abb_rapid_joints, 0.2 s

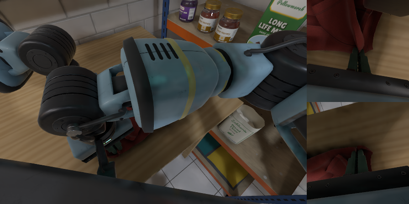R joints 124 -10 -89 105 -88 92 -110, 300 124 880, 2 -2 -100, -71 70 -3, 4. L joints 124 57 -89 131 98 -86 -62, 381 204 881, -7 -11 -99, -70 71 -3, 4. Torso joints 341. Base. Head 9 54. Camera 208 11 1231, 58 9 -81, 15 -99 0
T_ROB_R: MoveAbsJ [123.9,-10.2,-88.9,104.8,-88.4,91.7,-110.4], vmax, fine, tool0;
T_ROB_R: g_MoveTo 3.6;
T_ROB_L: MoveAbsJ [123.7,56.9,-89.5,130.8,98.2,-85.9,-61.7], vmax, fine, tool0;
T_ROB_L: g_MoveTo 3.8;
Set_torso [340.8];
Set_base [0.0,0.0,0.0];
Set_head [8.5,54.4];

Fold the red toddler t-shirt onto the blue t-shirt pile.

T_ROB_R: MoveAbsJ [125.2,-7.8,-86.3,105.8,-86.7,92.7,-111.2], vmax, fine, tool0;
T_ROB_R: g_MoveTo 0.9;
T_ROB_L: MoveAbsJ [125.7,53.9,-87.9,128.0,101.4,-88.7,-61.1], vmax, fine, tool0;
T_ROB_L: g_MoveTo 0.4;
Set_base [-0.1,-0.2,0.0];
